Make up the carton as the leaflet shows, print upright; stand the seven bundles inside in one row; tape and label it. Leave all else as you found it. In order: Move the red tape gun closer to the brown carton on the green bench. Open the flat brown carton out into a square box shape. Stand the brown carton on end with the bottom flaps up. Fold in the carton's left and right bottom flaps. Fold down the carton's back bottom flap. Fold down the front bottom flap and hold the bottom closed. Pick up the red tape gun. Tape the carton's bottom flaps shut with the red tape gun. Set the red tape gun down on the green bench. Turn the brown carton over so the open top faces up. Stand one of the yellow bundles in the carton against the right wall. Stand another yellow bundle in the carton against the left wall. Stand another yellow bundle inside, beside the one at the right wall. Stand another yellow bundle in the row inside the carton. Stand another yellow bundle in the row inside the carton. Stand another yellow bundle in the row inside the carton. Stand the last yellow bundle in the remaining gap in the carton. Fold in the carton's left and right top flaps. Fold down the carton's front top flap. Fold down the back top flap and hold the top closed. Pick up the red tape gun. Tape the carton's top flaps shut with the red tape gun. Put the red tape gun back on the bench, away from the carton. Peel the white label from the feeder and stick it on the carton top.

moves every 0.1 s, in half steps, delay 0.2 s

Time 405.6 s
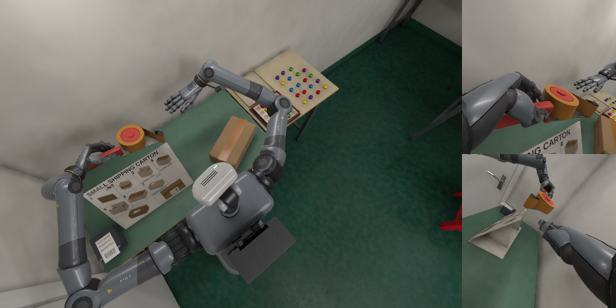C567 R442718405475596484419471450028t558603574i533643596m506652602r478644597e548701390 L375694335562565544546514413016t520471624i525437624m506441622r487446617e386690211

hold
hold
L462498500
L421500500503500500500
L405498500
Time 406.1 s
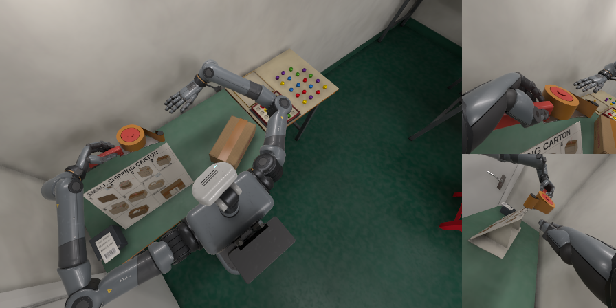C567 R442718405475596484419471450028t558603574i533643596m506652602r478644597e548701390 L375694335562565544546514413016t520471624i525437624m506441622r487446617e386690211

L404502502503500500500
L407500502
L411500501504500502500
L412498502
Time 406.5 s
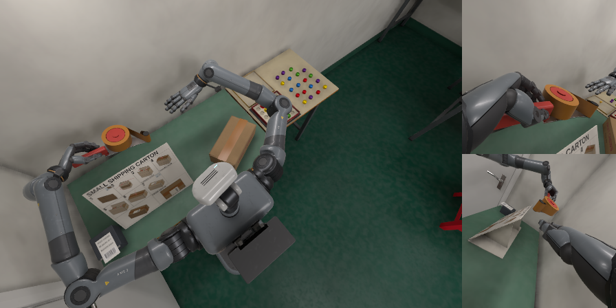C567 R442719406475596484418471450028t558603574i533643596m506652602r478644597e548701390 L357694336562565544546515412016t520471624i525437624m506441622r487446617e380695219

L412502502
L412512502506500500500
L419528501
L441548500
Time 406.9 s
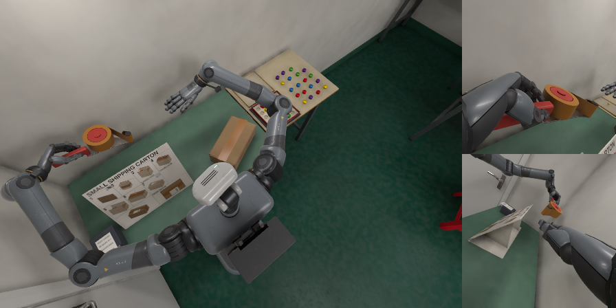C567 R442718406475596484419471450028t558603574i533643596m506652602r478644597e548701390 L337695336562565544545516412016t520471624i525437624m506441622r487446617e375702233

L460562498
L479574498
L492576500e503524492
L497580500
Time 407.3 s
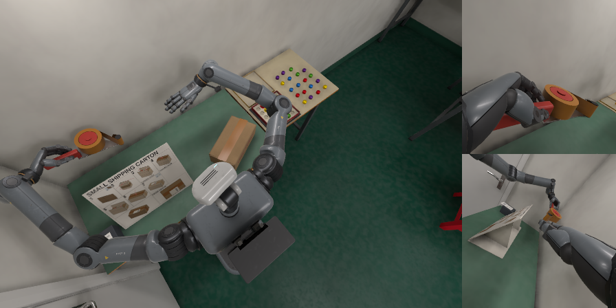C567 R442719406475596484418471450028t558603574i533643596m506652602r478644597e548701390 L323706337562565544545517412016t520471624i525437624m506441622r487446617e373706244

L499578499
L501580499
L500578500
L500578500
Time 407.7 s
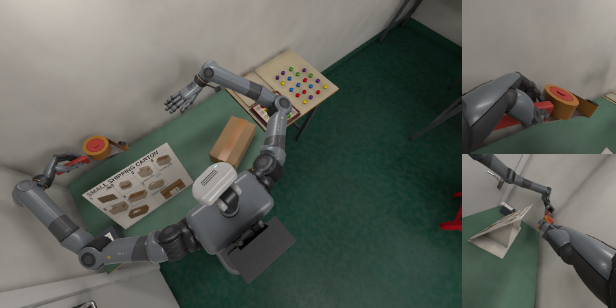C567 R442718406475596484419471450028t558603574i533643596m506652602r478644597e548701390 L322724337561565545545517413016t520471624i525437624m506441622r487446617e373712242

L500574500
L501544499
L501512499500500500500
hold
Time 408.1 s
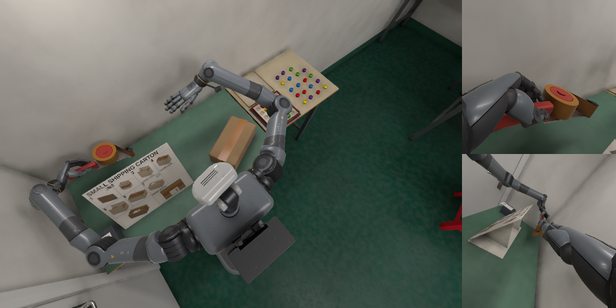C567 R442718406475596484419471450028t558603574i533643596m506652602r478644597e548701390 L322741337561565545545518413016t520471624i525437624m506441622r487446617e375720243

hold
hold
hold
hold
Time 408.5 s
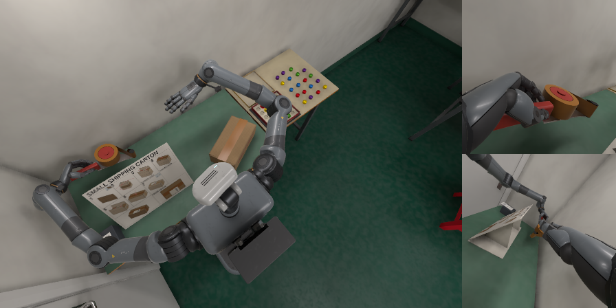C567 R442718406475596484419471450028t558603574i533643596m506652602r478644597e548701390 L322743337561566544545517412016t520471624i525437624m506441622r487446617e375720243

L503494500
hold
hold
hold
L500520497
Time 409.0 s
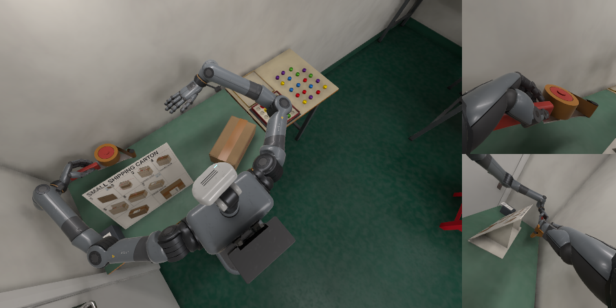C567 R442718406475596484419471450028t558603574i533643596m506652602r478644597e548701390 L322743337561566544545517412016t520471624i525437624m506441622r487446617e375720243

L502542496
L503554497
L503552497503502500500
L503548494e504514507
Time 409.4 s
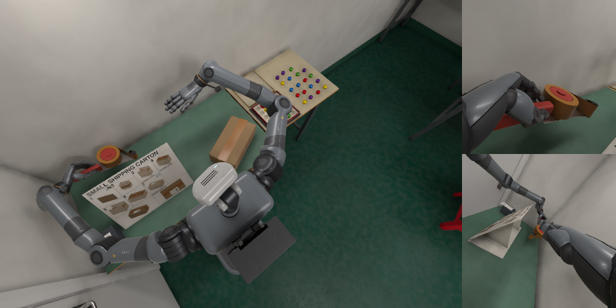C567 R442718406475596484419471450028t558603574i533643596m506652602r478644597e548701390 L322749337561566544545517412016t520471624i525437624m506441622r487447616e375722243

L505546493e503512503
L506538492
L507534490
L509530489
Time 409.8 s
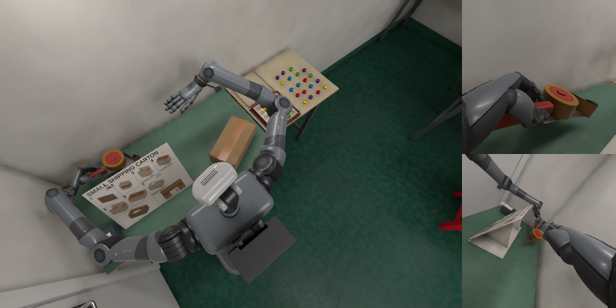C567 R442719406475596484419471450028t558603574i533643596m506652602r478644597e548701390 L323761336561566544544518412016t520471624i525437624m506441622r487447616e376726244

L510528488
L509526489
L506522492
L503512494
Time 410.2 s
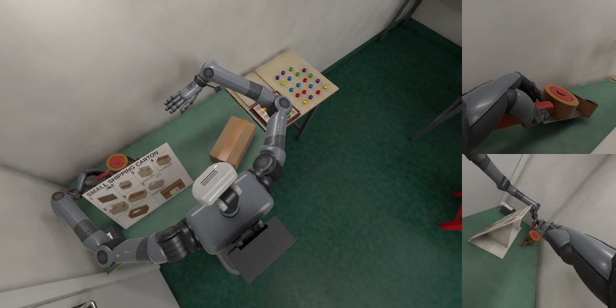C567 R442718406475596484419471450028t558603574i533643596m506652602r478644597e548701390 L324768334561566544544518412016t520471624i525437624m506441622r487447616e377729243

L501502499
hold
hold
Lt498486497i500498501m500496503r499492504
Lt498487497i500501500m500498502r499493504
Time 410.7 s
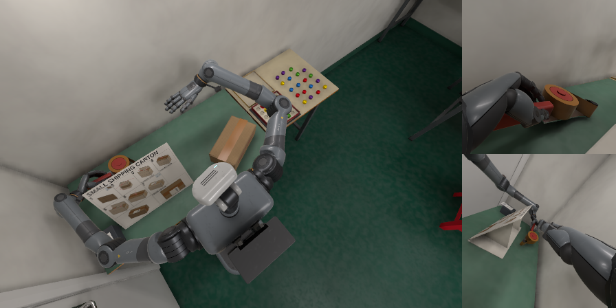C567 R442719406475596484419471450028t558603574i533643596m506652602r478644597e548701390 L325771333561566544544518412016t520471624i525437624m506441622r487447616e378731242

Lt499482495i500505499m500500501r500494503
Lt501483495i499510497m500507497
L501498499501500499500t501487496i500506498m500511495
Lt501486496m500512495
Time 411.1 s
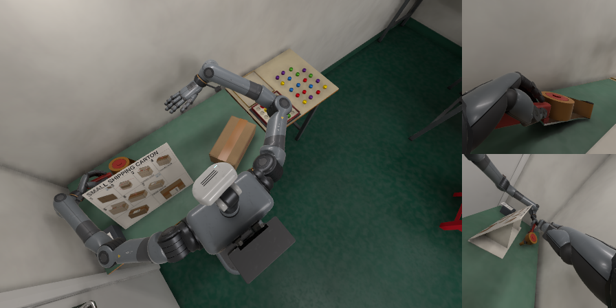C567 R442718406475596484419471450028t558603574i533643596m506652602r478644597e548701390 L325770333561565544544518412013t518466623i525438624m506434626r486440620e378731242

L499502499i500503499
L497512497
L495522494
L493530495
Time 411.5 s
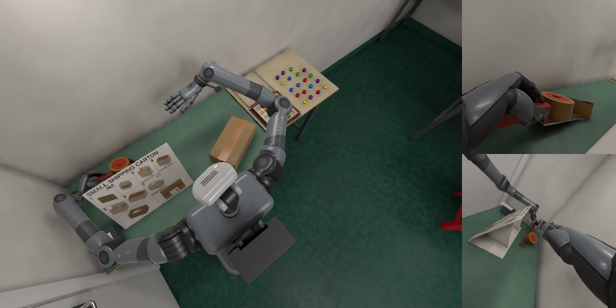C567 R442718405475596484419471450028t558603574i533643596m506652602r478644597e548701390 L325771333562565545545518412012t518466624i525440623m506435625r486440620e378731242

L493532495
L494532497
L494530497t503486495i500501500m500512494
L499518499
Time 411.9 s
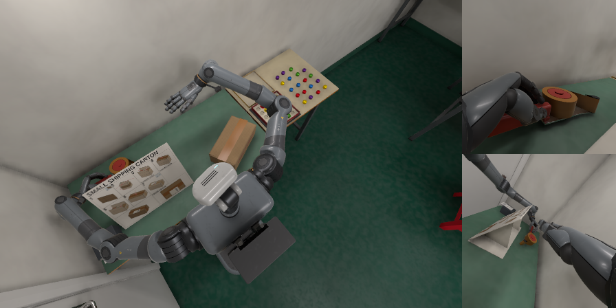C567 R442718405475596484419471450028t558603574i533643596m506652602r478644597e548701390 L323777332562564545545518412012t518466624i525441622m506435625r486440620e378732246

hold
Li500498501m500512494
hold
L499504499496500501500t503489497m500510496
Lt501496499i500499500m500503499
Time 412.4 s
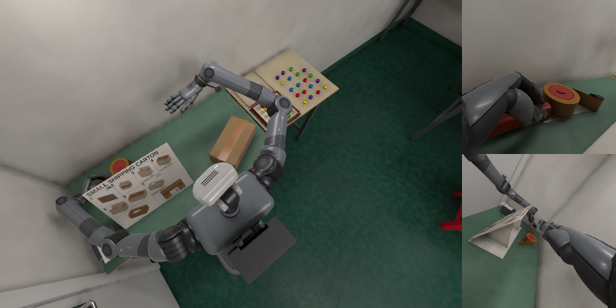C567 R442718405475596484419471450028t558603574i533643596m506652602r478644597e548701390 L323780331562564545544519412011t518467624i525442622m506435625r486439620e379733250

Lt500501500m500499500r500499500
Lt500501500i500498500m500499500r500498500
Lt500502500m500498500r500498500
Lt500502500i500497501m500498500r500497500
Lt500508500i501492502m500495500r499494500
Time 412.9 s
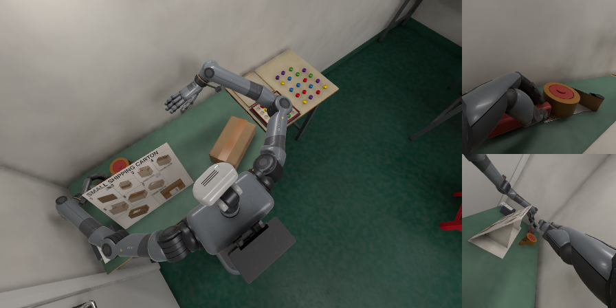C567 R442718405475596484419471450028t558603574i533643596m506652602r478644597e548701390 L323780331561565544544518412015t518469624i525441622m506433625r486437620e378733250

Lt499513500i502481503m500490500r499489500
Lt499517500i503471502m500486500r499485501
Li502479501m500490500r499488501
Li501493500r499492500
Li500504500m500499499
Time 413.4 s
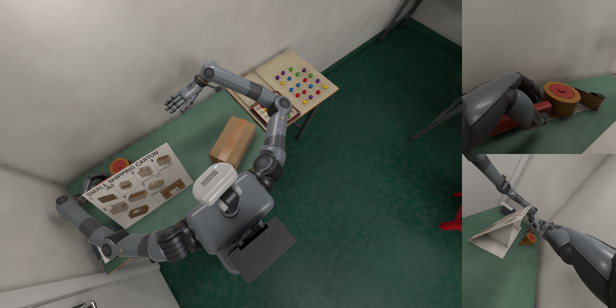C567 R442718406475596484419471450028t558603574i533643596m506652602r478644597e548701390 L323781331561565544544518412040t517480624i526424625m506424625r485427621e379733249

L500500500
hold
hold
hold
